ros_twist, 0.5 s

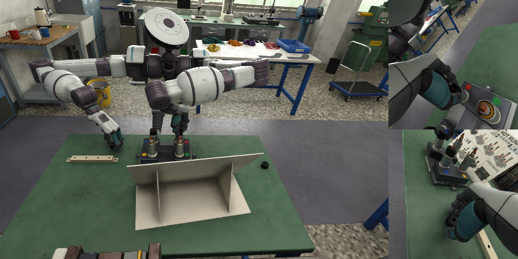R 586 -261 25, 0 0 -100, 64 77 0, 39, tips 21 29 153, 34 88 155, 9 88 154. L 605 54 120, -1 0 -100, 82 -57 -1, 20, tips 29 -38 152, 33 -82 155, 8 -76 153. Base. Camera 1422 33 717, -81 9 -58, 7 100 6

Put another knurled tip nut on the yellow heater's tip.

right_twist: {linear: {x: 0.000, y: 0.000, z: 0.000}, angular: {x: 0.00, y: 0.00, z: 0.00}}
right_gripper: {position: 0.019}
right_thumb: {thumb_x: 0.000, thumb_y: 0.024, thumb_z: 0.000}
right_index: {index_x: 0.000, index_y: -0.024, index_z: 0.000}
right_middle: {middle_x: 0.000, middle_y: -0.022, middle_z: 0.000}
left_twist: {linear: {x: 0.000, y: -0.001, z: -0.001}, angular: {x: 0.00, y: -0.01, z: 0.01}}
left_gripper: {position: 0.022}
left_thumb: {thumb_x: 0.023, thumb_y: 0.040, thumb_z: 0.013}
left_index: {index_x: 0.001, index_y: -0.032, index_z: 0.009}
left_middle: {middle_x: -0.002, middle_y: -0.015, middle_z: 0.007}
cmd_vel: {linear: {x: 0.000, y: 0.000}, angular: {z: 0.000}}
